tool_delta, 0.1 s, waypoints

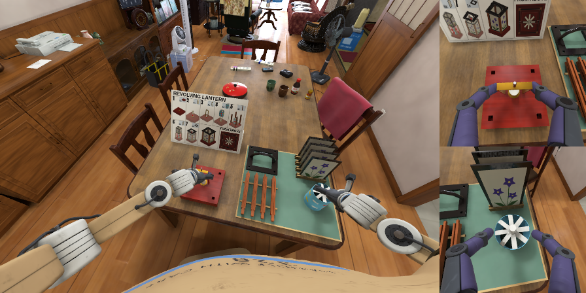R 430 628 279, 25 78 57, 92 0 -39, 67, tips 0 -42 146, 0 41 146. L -83 649 377, 16 78 61, 97 -2 -24, 50, tips 0 36 145, 0 -30 146. Base. Head -9 51. Camera 1506, 0 78 63, 100 0 0

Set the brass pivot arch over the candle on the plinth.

R500500501500501500501t500499500i500501500 L500499501501501501485t500469490i500546478 B500500501 E496503
